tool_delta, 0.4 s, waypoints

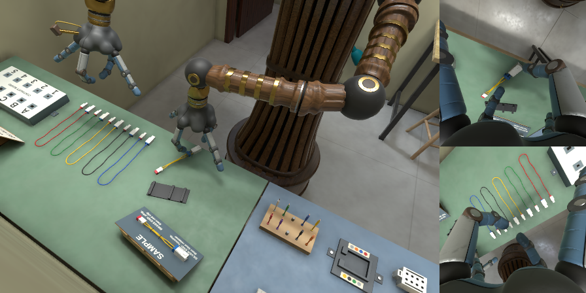R -368 563 723, -23 94 -25, 30 31 90, 29, tips 0 -24 162, 146 0 158, 0 24 163, -144 0 159. L -48 725 607, -7 100 -6, 79 9 61, 65, tips 0 42 179, 146 0 157, 0 -42 179, -146 0 157. Base. Camera 1577, 4 77 63, 100 -6 0

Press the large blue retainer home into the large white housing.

R500500500500500500499t500501500i500500500m500500500r497500497 L502502518500500500501t500501500i500500500m500500500r500500500 B500500500
